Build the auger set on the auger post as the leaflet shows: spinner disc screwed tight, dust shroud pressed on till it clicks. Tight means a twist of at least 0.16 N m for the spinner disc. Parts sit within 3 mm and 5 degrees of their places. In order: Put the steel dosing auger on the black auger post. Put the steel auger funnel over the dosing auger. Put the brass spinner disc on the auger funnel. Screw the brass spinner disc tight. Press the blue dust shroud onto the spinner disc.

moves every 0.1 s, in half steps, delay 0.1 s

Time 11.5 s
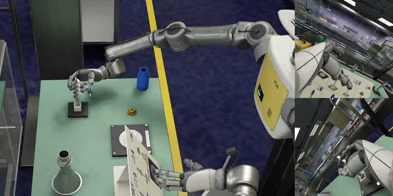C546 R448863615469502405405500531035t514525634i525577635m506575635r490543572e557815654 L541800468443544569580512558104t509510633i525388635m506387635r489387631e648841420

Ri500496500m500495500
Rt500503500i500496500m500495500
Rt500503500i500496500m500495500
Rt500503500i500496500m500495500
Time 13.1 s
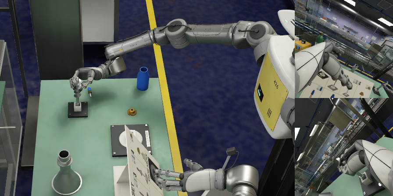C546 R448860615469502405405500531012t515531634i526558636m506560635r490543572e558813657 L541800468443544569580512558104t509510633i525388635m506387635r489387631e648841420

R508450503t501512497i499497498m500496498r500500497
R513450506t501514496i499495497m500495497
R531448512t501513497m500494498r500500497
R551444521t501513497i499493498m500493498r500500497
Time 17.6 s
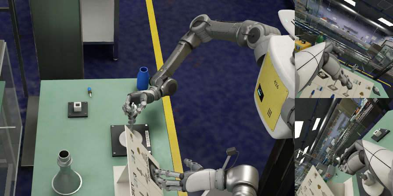C546 R508855575478501403403507522008t516534634i525558635m506559635r489547560e588823683 L541800468443544569580512558104t509510633i525388635m506387635r489387631e648841420

R500502500t499513496
R502508500t499513496
R502514500t499513496m500493496
R502516500t499513496
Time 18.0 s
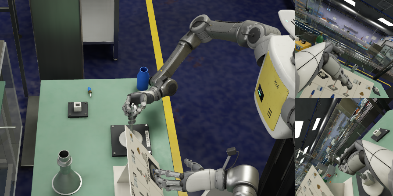C546 R508856575478501403403507523008t516534634i526558635m506559635r489547560e588824682 L541800468443544569580512558104t509510633i525388635m506387635r489387631e648841420

R502514500t499513496
R502512500t499513496
R502508502t499513496
Rt499513496
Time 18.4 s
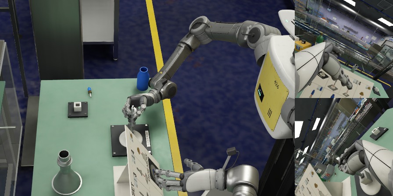C546 R508860575478501403403507522008t516534634i526558635m507560635r489547560e588825681 L541800468443544569580512558104t509510633i525388635m506387635r489387631e648841420

Rt499513496
Rt499513496
Rt499513496
Rt499506498i499498499m500496498
Rt500499500i500499500m500499500
Ri500501500m500501500
hold
R502498500500500498500t500500499i500502500m500502500
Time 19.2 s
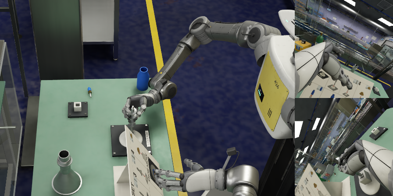C546 R508860575478501403403507522011t516533634i526560635m507561635r489547560e588825681 L541800468443544569580512558104t509510633i525388635m506387635r489387631e648841421

Rt500499500
R505498511t499495500i500505500m500506500
R509498525500500502500t499493500i500512500m500513500r500498505
R510498542t498491500i500514500m499517499r500499505
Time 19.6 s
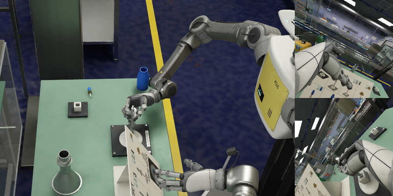C546 R509860576477501403403508523017t515530634i526563635m507565635r489547560e588824682 L541800468443544569580512558104t509510633i525388635m506387635r489387631e648841421

R513498552t498490500i500515500m499515500r500499506
R514490555t498489500i499512500m500510500r500499506
R511480550502498500500t498489500i499512500m500508501
R498462540508498501500t498489500i500511500m500509500r501498504
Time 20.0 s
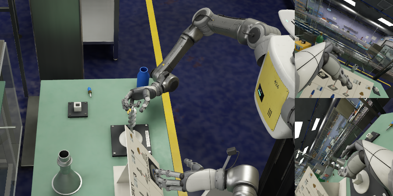C546 R511858589478502403403507522050t513516634i526582635m507583635r489544569e591815689 L541800468443544569580512558104t509510633i525388635m506387635r489387631e648841421

R477438531514500500500t499494500
R449440521518500499500t500498500i500504500m500504500
R422460509521498497500t500501500
R404482496521498497500t500502500
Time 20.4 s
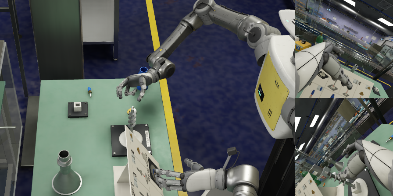C546 R501848594479514403403506522063t512511634i526589635m507590635r490543571e587803691 L541799468443544569580512558104t509510633i525388635m506387635r489387631e648841421

R397498487521500497500
R398502477523500497500
R402496468523500497500
R409484457525502497500
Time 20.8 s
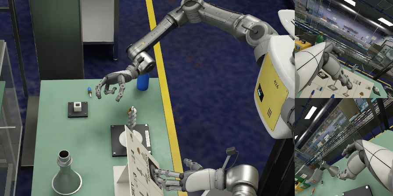C546 R478849589480529406403504522062t512512634i525590635m507590635r490543571e570795681 L541800468443544569580512558104t509510633i525388635m506387635r489387631e648841420

R417472446527502496500
R428462435527502496500
R440452423525500497500
R454454415523500497500
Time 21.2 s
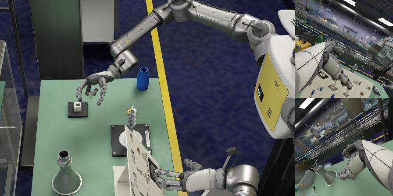C546 R463844578481543412403503523062t512512634i525590635m507590635r490543571e558786669 L541800468443544569580512559104t509510633i525388635m506387635r489387631e648841420

R464452410523502497500
R473458405521502497500
R478464400521500497500
R482480398520500499500
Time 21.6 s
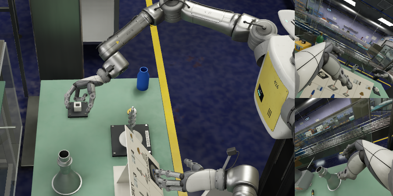C546 R455835559482557419403502523062t512512634i525590635m507590635r490543571e546775652 L541800468443544569580512558104t509510633i525388635m506387635r489387631e648841420

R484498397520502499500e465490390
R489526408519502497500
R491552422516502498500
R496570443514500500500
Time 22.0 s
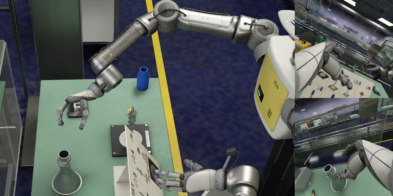C546 R450840536484569429403501523061t512512634i525590635m507590635r490543571e538773625 L541800468443544569580512558104t509510633i525388635m506387635r489387631e648841420

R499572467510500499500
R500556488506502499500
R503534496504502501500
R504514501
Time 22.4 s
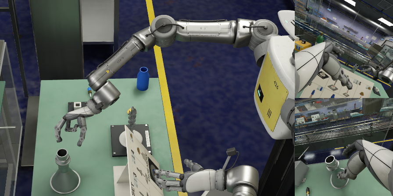C546 R449852531484573434403500524061t512512634i525590635m507590635r490543571e537780616 L541800468443544569580512558104t509510633i525388635m506387635r489387631e648841420

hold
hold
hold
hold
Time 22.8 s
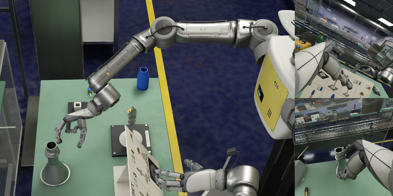C546 R450853531484573434403500524061t512512634i525590635m507590635r490543571e537781616 L541800468443544569580512558104t509510633i525388635m506387635r489387631e648841420

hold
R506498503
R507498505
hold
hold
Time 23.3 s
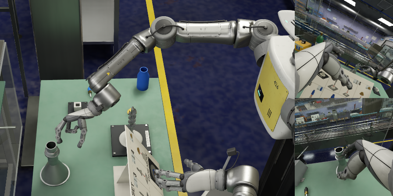C546 R450853531484573434403500524061t512512634i525590635m507590635r490543571e537780616 L541800468443544569580512558104t509510633i525388635m506387635r489387631e648841420

hold
R504460503
R502422502498502500500
R499400504498504500500
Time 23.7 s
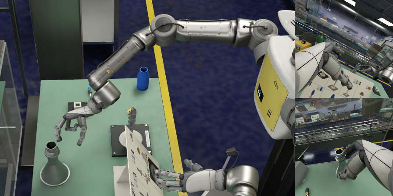C546 R449847531483573434403500524061t512512634i525590635m507590635r490543571e537778617 L541800468443544569580512558104t509510633i525388635m506387635r489387631e648841420

R495394505498504500500
R487394506498504500500
R477398509498504502500
R462402513498506502500
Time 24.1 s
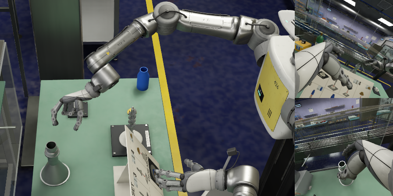C546 R447825532481572433404500528061t512512634i525590635m507590635r490543571e537767620 L541800468443544569580512558104t509510633i525388635m506387635r489387631e648841420

R449410515496508501500
R432434521494512501500
R421464527493516503500
R441520532491518505500
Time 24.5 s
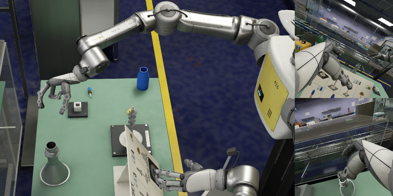C546 R433808535476570433406501534061t512512634i525590635m507590635r490543571e537764617 L541800468443544569580512558104t509510633i525388635m506387635r489387631e648841420

R473566531489520507500
R510590528491520507500
R538594519493516505500
R553594514495512503500
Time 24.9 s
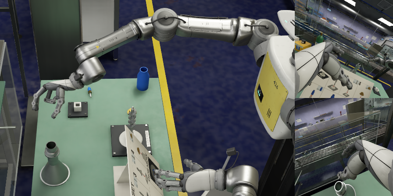C546 R430825541463564432412500548061t512512634i525590635m507590635r490543571e537768615 L541800468443544569580512558104t509510633i525388635m506387635r489387631e648841420

R557596510498510502500
R557596508498510500500
R554594506498510502500
R539580497498510502500
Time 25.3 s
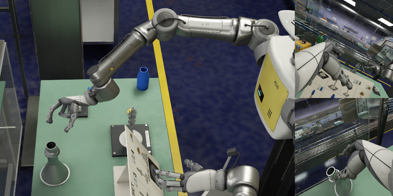C546 R441846543458562434416500554061t512512634i525590635m507590635r490543571e537775618 L541800468443544569580512558104t509510633i525388635m506387635r489387631e648841420

R524558489498508502500
R516536490498506502500
R509518495
R504508501500502500500
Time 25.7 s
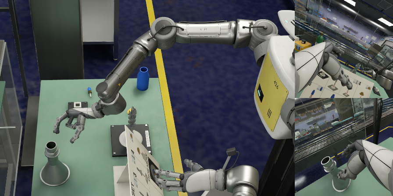C546 R444855540454560434418500557061t512512634i525590635m507590635r490543571e537782616 L541800468443544569580512558104t509510633i525388635m506387635r489387631e648841420

hold
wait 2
R504496503
hold
R499502496
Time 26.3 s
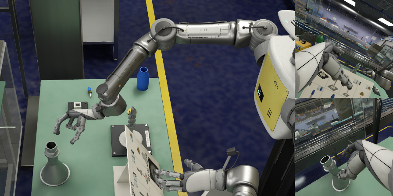C546 R444855541454560435418500558061t512512634i525590635m507590635r490543571e537782616 L541800468443544569580512558104t509510633i525388635m506387635r489387631e648841420

R490514484
R484524473
R478528469
R480526469
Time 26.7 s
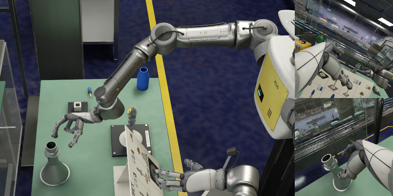C546 R442858537454560435418500558061t512512634i525590635m507590635r490543571e537786610 L541800468443544569580512558104t509510633i525388635m506387635r489387631e648841420

R485522476
R487518480500502502500
R487518480
R487518478
